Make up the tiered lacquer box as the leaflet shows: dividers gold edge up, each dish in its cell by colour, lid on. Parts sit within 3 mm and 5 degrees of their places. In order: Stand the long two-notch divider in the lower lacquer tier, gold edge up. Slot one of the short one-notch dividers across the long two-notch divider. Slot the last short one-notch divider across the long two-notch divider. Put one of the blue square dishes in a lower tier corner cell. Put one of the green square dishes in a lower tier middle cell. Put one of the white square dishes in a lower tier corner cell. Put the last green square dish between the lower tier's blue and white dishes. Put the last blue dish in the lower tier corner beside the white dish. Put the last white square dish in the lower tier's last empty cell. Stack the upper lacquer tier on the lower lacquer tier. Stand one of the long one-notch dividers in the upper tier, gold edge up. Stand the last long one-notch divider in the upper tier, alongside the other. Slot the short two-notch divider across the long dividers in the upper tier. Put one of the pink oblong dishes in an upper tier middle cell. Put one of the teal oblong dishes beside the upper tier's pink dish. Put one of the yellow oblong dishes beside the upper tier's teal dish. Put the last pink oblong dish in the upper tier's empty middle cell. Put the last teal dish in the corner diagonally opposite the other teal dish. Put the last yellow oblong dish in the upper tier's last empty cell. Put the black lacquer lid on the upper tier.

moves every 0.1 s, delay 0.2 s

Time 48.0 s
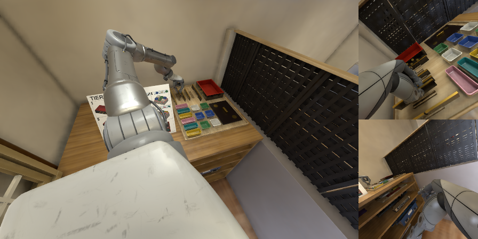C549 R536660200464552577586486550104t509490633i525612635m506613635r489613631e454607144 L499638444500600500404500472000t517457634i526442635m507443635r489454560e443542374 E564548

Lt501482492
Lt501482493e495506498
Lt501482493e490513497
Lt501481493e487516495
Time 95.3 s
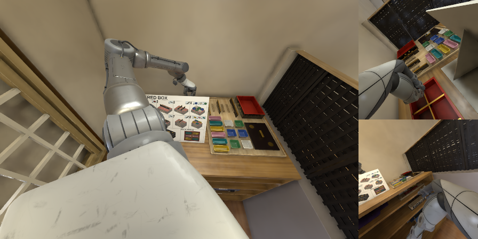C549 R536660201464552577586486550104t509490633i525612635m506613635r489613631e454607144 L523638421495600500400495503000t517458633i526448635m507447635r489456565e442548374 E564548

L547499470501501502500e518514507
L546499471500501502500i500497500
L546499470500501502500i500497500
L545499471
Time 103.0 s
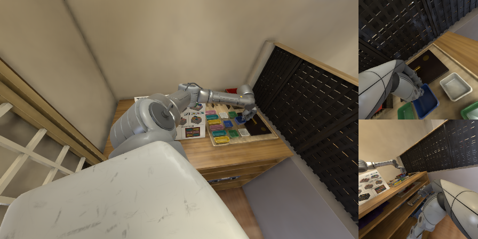C549 R536660201464552577586486550104t509490633i525612635m506613635r489613631e453607144 L613656387487599499402487486000t518455634i524440635m507442634r489457571e509590369 E564548

hold
hold
L499499498
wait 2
L499498499
hold
L499496499
L498486499
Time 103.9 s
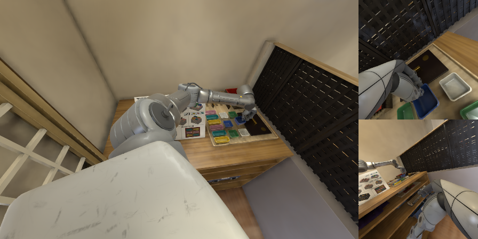C549 R536660201464552577586486550104t509490633i525612635m506613635r489613631e453607144 L612656387487599498402486486000t518455634i524440635m507442634r489457571e509590369 E564548

L495474501500500499500
L488466505500500498500
L481463510500500498500
L470467517500501498500
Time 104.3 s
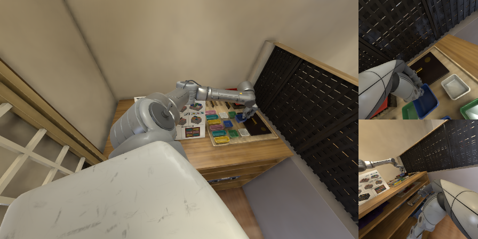C549 R535660201464552577586486550104t509490633i525612635m506613635r489613631e453607144 L610647388488599499402488486000t518455634i524440635m507442634r489457571e504586372 E564548

L462473522500501497500
L457482524499500497500
L454489526499500498500
L453495527500500498500
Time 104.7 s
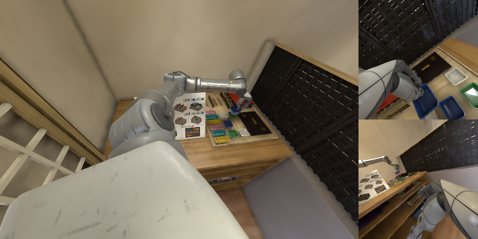C549 R536660201464552577586486550104t509490633i525612635m506613635r489613631e453607144 L595636398493600499401493487000t518455634i524440635m507442634r489457571e488579378 E564548

L453498526500501497500
L453498524500501497500
L452498523500500497500
L450499520500500497500e462476498
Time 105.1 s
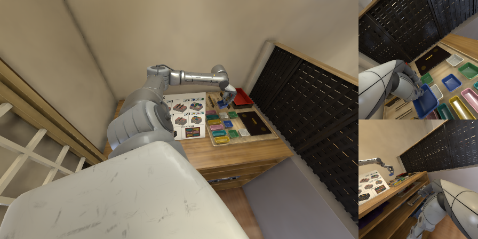C549 R536660201464552577586486550104t509490633i525612635m506613635r489613631e453607144 L575635410497600499401497488000t518455634i524440635m507442634r489457571e470572379 E564548

L449499518500500498500
L449498516500500498500
L448498513500501497500
L447499510500501497500
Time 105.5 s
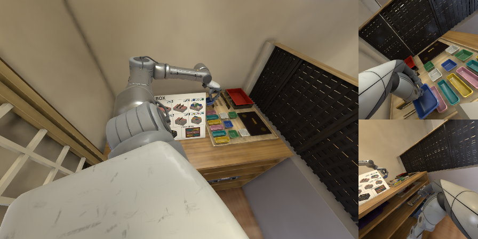C549 R536660201464552577586486550104t509490633i525612635m506613635r489613631e454607144 L553635418502600500401502488000t518455634i524440635m507442634r489457571e453561377 E564548

L447499508499500498500
L447499505499500498500
L447499503500500497500
L446499501500501498500
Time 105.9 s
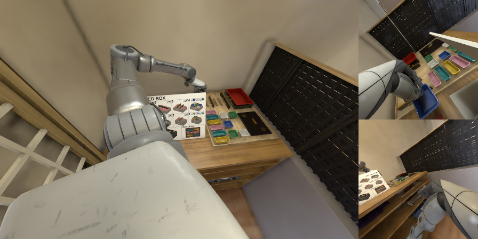C549 R536660200464552577586486550104t509490633i525612635m506613635r489613631e454607144 L531635423507600499401507488000t518455634i524440635m507442634r489457571e440549373 E564548

L446500499499501498500
L446501498499500498500
L446503499499500498500e467511481
L448505499499501498500e469518481
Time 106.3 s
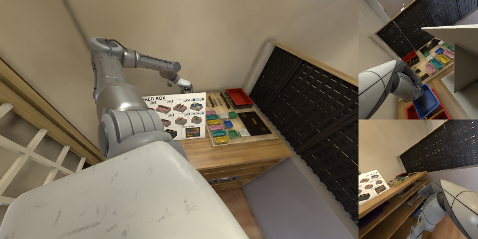C549 R536660201464552577586486550104t509490633i525612635m506613635r489613631e454607144 L508635423511599500401511489000t518455634i524440635m507442634r489457571e427545366 E564548

L452509499499501498500e472521482
L464517498
L478524498499500499500
L490525499
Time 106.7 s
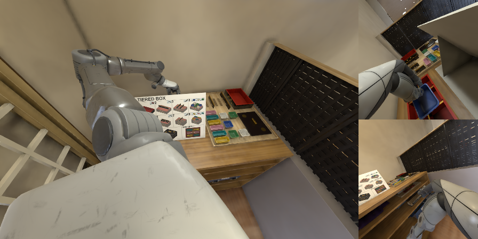C549 R536660201464552577586486550104t509490633i525612635m506613635r489613631e454607144 L488640423515599500402515490000t518455634i524440635m507442634r489457571e416553359 E564548

L497522499500500500500
L501512499
L501503499
hold
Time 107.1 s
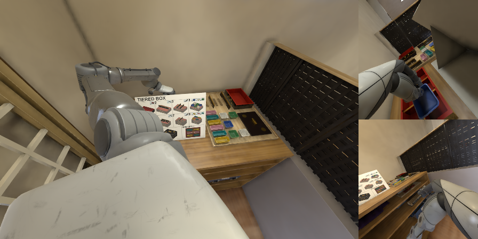C549 R536660200464552577586486550104t509490633i525612635m506613635r489613631e454607144 L485649423516599499402516490000t518455634i524440635m507442634r489457571e415562357 E564548

hold
Le502495502
Le506487506
Le509484509
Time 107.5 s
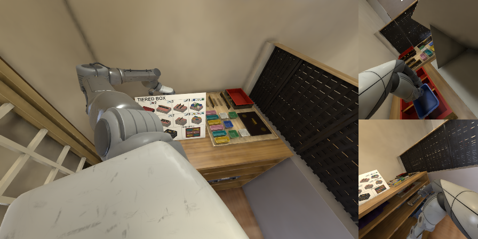C549 R536660201464552577586486550104t509490633i525612635m506613635r489613631e454607144 L485649423516599499402516490000t518455634i524440635m507442634r489457571e416561358 E564548

Le509485508
hold
hold
L500499499
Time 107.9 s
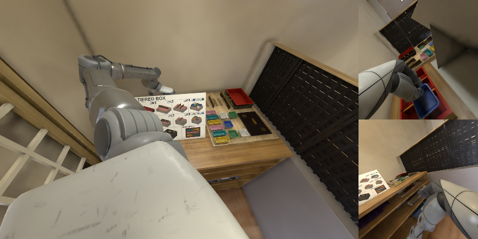C549 R536661200464552577586486550104t509490633i525612635m506613635r489613631e454607144 L485650423516599499402516490000t518455634i524440635m507442634r489457571e418556361 E564548

hold
hold
L502500498500504499500
L502503498501507497500e498525497
L501509499501505498500
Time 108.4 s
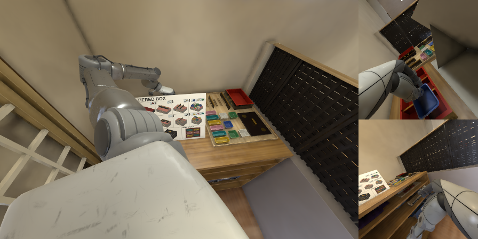C549 R536661201464552577586486550104t509490633i525612635m506613635r489613631e454607144 L485650423516599499402516491000t518455634i524440635m507442634r489457571e419557361 E564548

L500514499
L501517499
L501520498
L501517499
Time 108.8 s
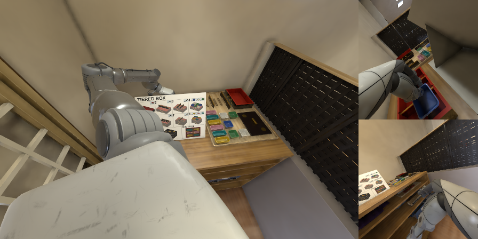C549 R536660200464552577586486550104t509490633i525612635m506613635r489613631e454607144 L486654423518598499402518497000t518455634i524440635m507442634r489457571e419566360 E564548

L500512499
L500506499
Lt501497499i500504499m499502499
Lt501496498i500503499m499504499
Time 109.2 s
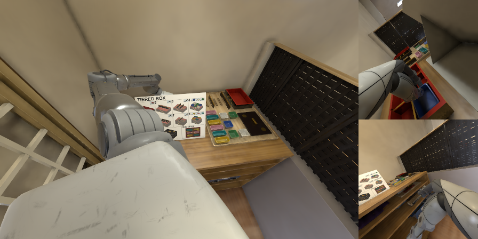C549 R536660200464552577586486550104t509490633i525612635m506613635r489613631e454607144 L486660423519598499402519497000t518455634i524440635m507442634r489457571e420571359 E564548

Lt501493497m499505498
Lt499505499i499496500m499496500
Lm500496500
Lt499505499m500496500
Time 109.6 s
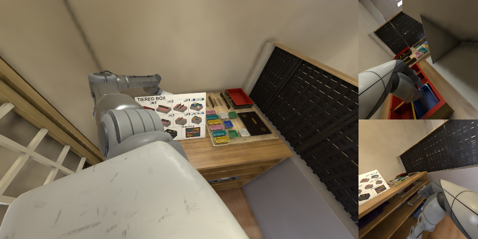C549 R536660201464552577586486550104t509490633i525612635m506613635r489613631e454607144 L486660423519598499402519497000t517457634i524441635m506443634r489457571e420571360 E564548

Lt499506501i499496500m501496500
Lt499503501
Lt500501501m501496500
Li501496500m501496500
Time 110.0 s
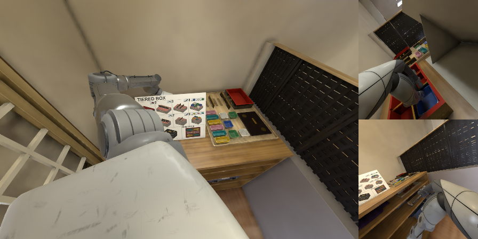C549 R536660201464552577586486550104t509490633i525612635m506613635r489613631e454607144 L486661423518598499402518497010t516464633i523437634m506438633r489457571e420571360 E564548

Lt500499500i502495501m500495501
Lt500499500i502494502m500495502
Li502495502m499497502
L501501499m498500501
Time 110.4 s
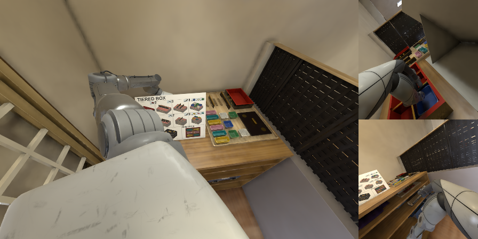C549 R536660201464552577586486550104t509490633i525612635m506613635r489613631e454607144 L486661423518598499402518497014t516464634i524435634m507434633r489457571e420571359 E564548

Li501500500m499503500
Li499503500m500505500
Li498504500m501505500
Li498504500m501505499
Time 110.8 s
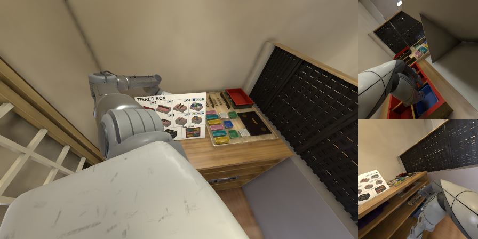C549 R536660201464552577586486550104t509490633i525612635m506613635r489613631e454607144 L486661423518598499402518497015t516463634i526431635m505433635r489457571e420571359 E564548

L501499499t500501500i501502500m501500500
L502498499m501499500
L502494500
L502489500i501501499
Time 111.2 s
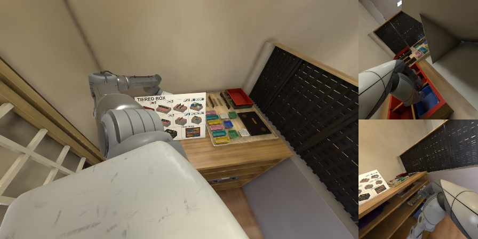C549 R536660201464552577586486550104t509490633i525612635m506613635r489613631e454607144 L486661423518598499402518497013t516464634i525434636m506436635r489457571e420571360 E564548

L501482499i500501500
L501474499e496478501
L502466499e495478501
L504458501e494478499
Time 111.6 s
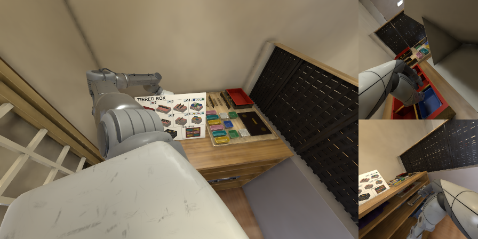C549 R536660200464552577586486550104t509490633i525612635m506613635r489613631e454607144 L486655423518598499402518496014t516464634i526435635m507434635r489457571e419565360 E564548

L507452503e495475498
L511449506i500499500e497480499
L518451511
L525455517
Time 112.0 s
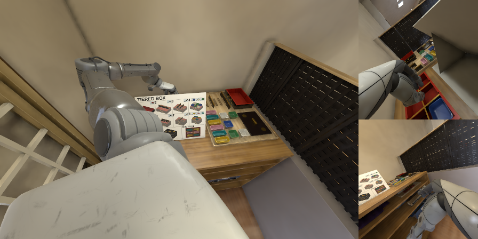C549 R536661200464552577586486550104t509490633i525612635m506613635r489613631e454608144 L488637424518598499402518496013t516464634i525435636m507434635r489457571e416555359 E564548

L533463522
L539474525e534492522
L542483528e540499524
L540491528e538516522
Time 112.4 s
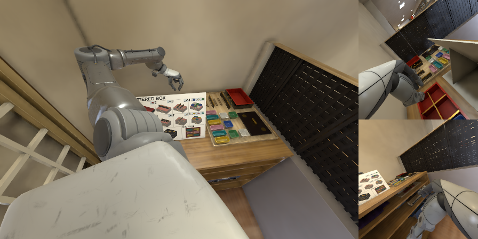C549 R536660201464552577586486550104t509490633i525612635m506613635r489613631e454607144 L500619433518598499402518497014t516464634i525434636m507434635r489457571e427548366 E564548

Re500500501 L539495526501498500500e535528517
L538498523501492500500
L536500520501485500500
L533500517501482501500
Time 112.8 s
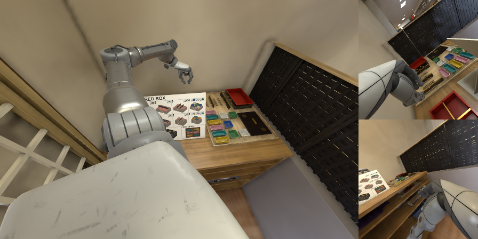C549 R536660200464552577586486550104t509490633i525612635m506613635r489613631e454607144 L517615444518598498402518494014t516464634i525434636m507434635r489457571e442556374 E564548

L532499515501481501500
L531499512502481501500
L530500510502481501500
L531500508501481500500
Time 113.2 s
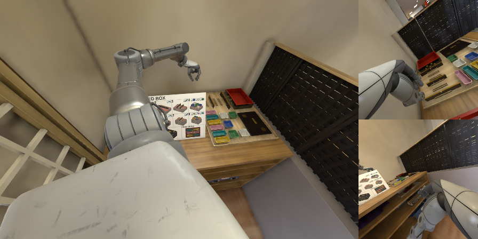C549 R536660200464552577586486550104t509490633i525612635m506613635r489613631e454607144 L531615453515599502406515468014t516464634i525434636m507434635r489457571e449556377 E564548

L532500505501481500500
L532500501501481501500
L531500498501481501500
L531500494501481500500
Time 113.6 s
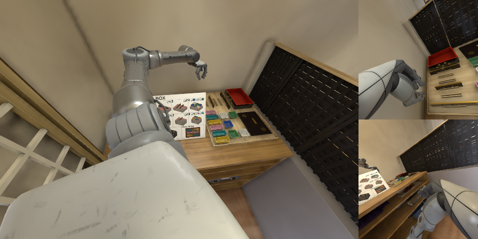C549 R536660200464552577586486550104t509490633i525612635m506613635r489613631e454607144 L544615457512599506419513443014t516464634i525434636m507434635r489457571e457556379 E564548

L531501492501481500500
L530501489500481501500
L529501486500481501500
L528500484500482500500
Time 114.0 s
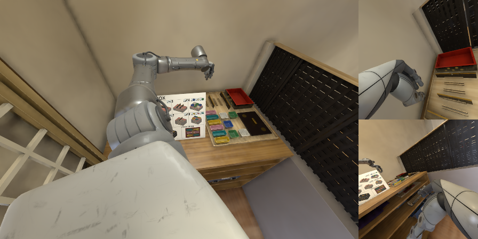C549 R536660200464552577586486550104t509490633i525612635m506613635r489613631e454607144 L557615455509599509438512422014t516464634i525434636m507434635r489457571e466564380 E564548

L527500481500482500500
L526500478500481501500
L525500476500481501500
L524499475499481501500
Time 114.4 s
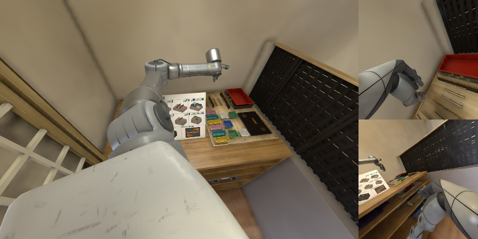C549 R536660200464552577586486550104t509490633i525612635m506613635r489613631e453607144 L567615450506599510459511409014t516464634i525434636m507434635r489457571e475569380 E564548

L523500473499481501500
L522500470499482501500e536508495
L522500468499482501500
L524500465499484501500e537505492
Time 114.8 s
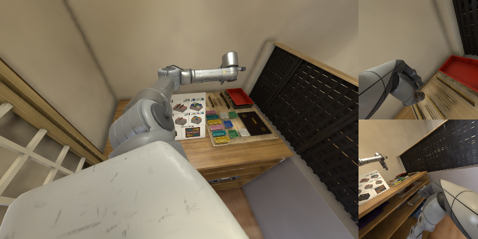C549 R536660201464552577586486550104t509490633i525612635m506613635r489613631e453607144 L578615438502599510491510401014t516464634i525434636m507434635r489457571e492576378 E564548

L526501461499488501500e535505491
L529503457499494501500e532507490
L530507454
L530513454
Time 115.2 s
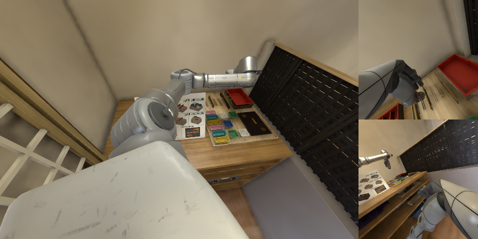C549 R536660201464552577586486550104t509490633i525612635m506613635r489613631e453607144 L589616424500600509512509401014t516464634i525434636m507434635r489457571e506579374 E564548

L528520457
L522532466
L516542475e515520485
L508547486e508519487
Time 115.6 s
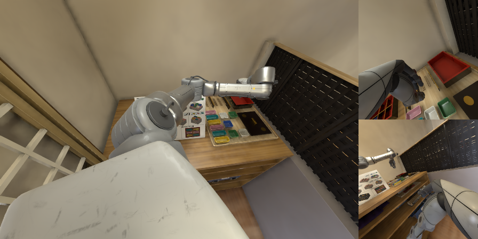C549 R536660201464552577586486550104t509490633i525612635m506613635r489613631e453607144 L601623406499600509512509401014t516464634i525434636m507434635r489457571e517586368 E564548

L501542494e503517490
L499523498
L499507499
L499499499
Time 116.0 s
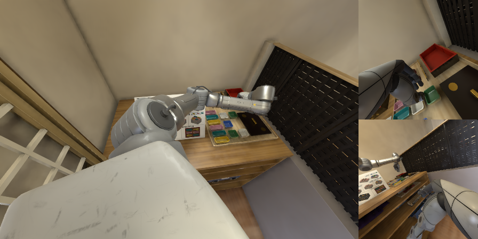C549 R535660201464552577586486550104t509490633i525612635m506613635r489613631e453607144 L604642400498600508512508401014t516464634i525434636m507434635r489457571e519593363 E564548

hold
L499503499
L499517499
L500529499
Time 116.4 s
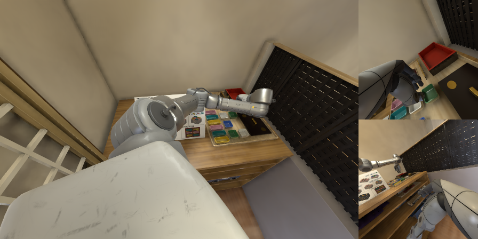C549 R536660201464552577586486550104t509490633i525612635m506613635r489613631e453607144 L604642401499600508512508401014t516464634i525434636m507434635r489457571e519594363 E564548

L500529499
L499521499
L499510499
hold
